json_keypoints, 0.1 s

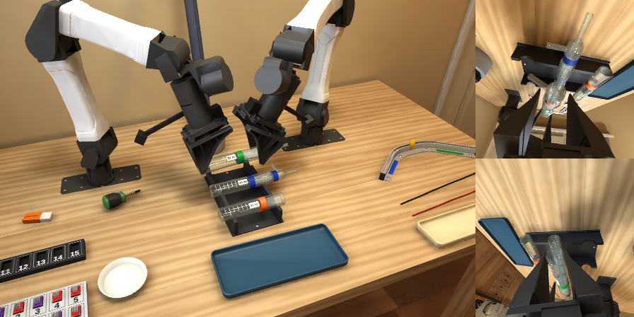R 230 -67 109, 24 28 -93, -96 -5 -26, 30. L 225 75 108, 5 -54 -84, 100 6 2, 50. Camera 895 -179 617, -77 23 -59, 29 96 -1
{"right": {"points": [201.2, -100.8, 220.3, 253.9, -66.1, 115.2, 205.6, -68.7, 102.1]}, "left": {"points": [218.4, 139.6, 209.1, 259.6, 77.1, 109.1, 190.0, 72.8, 107.3]}}

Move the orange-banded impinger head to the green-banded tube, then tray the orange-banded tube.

{"right": {"points": [199.8, -102.9, 219.7, 247.4, -71.2, 112.3, 208.8, -73.5, 102.0]}, "left": {"points": [216.7, 141.1, 211.8, 256.3, 80.8, 109.7, 186.7, 76.6, 109.1]}}
